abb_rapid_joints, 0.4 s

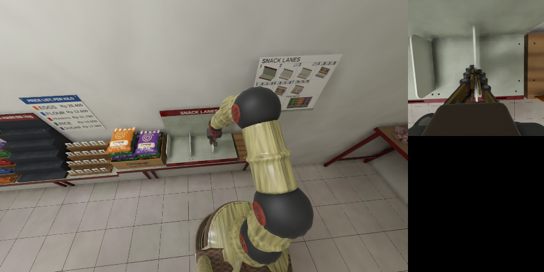R joints -7 14 36 97 -8 18 15, 615 66 968, 26 -1 -97, -1 -100 1, 4. Torso joints 306. Base. Head -6 53. Camera 53 185 1790, 60 -6 -80, -10 -100 0
MoveAbsJ [-7.4,14.2,36.3,96.9,-7.7,17.5,14.9], vmax, fine, tool0;
g_MoveTo 4.3;
Set_torso [306.4];
Set_base [0.0,0.0,0.0];
Set_head [-5.7,52.8];

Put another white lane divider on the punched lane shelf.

MoveAbsJ [-7.4,14.4,36.4,96.7,-7.9,17.5,15.1], vmax, fine, tool0;
g_MoveTo 0.0;
